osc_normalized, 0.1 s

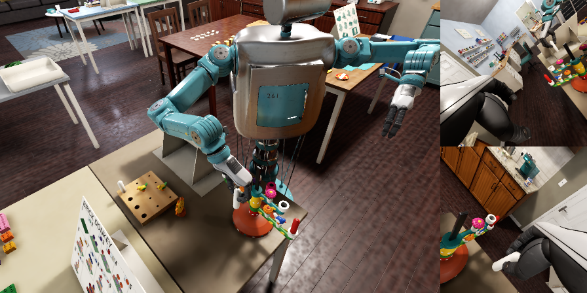R 523 -234 1040, 0 -4 -100, 68 73 -3, 13, tips 15 32 124, 21 59 125, 4 60 125. L 402 252 1145, 21 -15 -97, -79 56 -26, 59, tips 15 -10 125, 22 -84 126, 4 -84 126. Base. Camera 959 -301 1628, -74 4 -67, 8 100 -3

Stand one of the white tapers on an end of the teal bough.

[0.013, 0.161, 0.043, 0.009, 0.004, 0.014, 1.00, 0.000, 0.000, 0.000, 0.000, 0.000, 0.000, 0.000, 0.000, 0.000, 0.000, 0.000, 0.000, 0.000, 0.000, 0.000, -0.24, 0.000, 0.000, 0.000, 0.000, 0.000, 0.000, 0.000, 0.000, 0.000, 0.000, 0.000, 0.000]
